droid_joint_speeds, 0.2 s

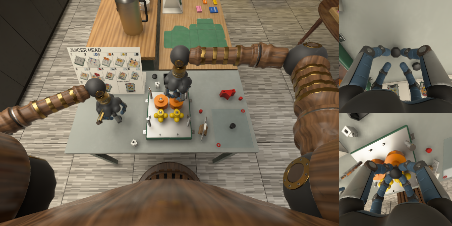R joints 33 75 -105 111 70 -82 -121, 567 -41 159, 0 0 -100, -92 -39 0, 29, tips 0 -24 178, 25 0 178, 0 25 179, -24 0 178. L joints 76 66 -118 120 54 -80 -3, 483 320 63, 0 0 -100, -55 84 0, 46, tips 0 33 179, 32 0 179, 0 -33 179, -32 0 179. Torso joints 464. Base. Head 0 64. Camera 99 2 887, 44 0 -90, 0 -100 0

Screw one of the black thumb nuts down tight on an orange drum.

[-0.01, -0.03, -0.03, 0.00, -0.04, 0.01, 0.02, 0.93, 0.000, 0.000, 0.000, 0.000, 0.000, 0.000, 0.000, 0.000, 0.000, 0.000, 0.000, 0.000, 0.00, 0.00, 0.00, 0.00, 0.00, 0.00, 0.00, 0.76, 0.000, 0.000, 0.000, 0.000, 0.000, 0.000, 0.000, 0.000, 0.000, 0.000, 0.000, 0.000, 0.000, 0.000, 0.000, 0.00, 0.00, 0.00]
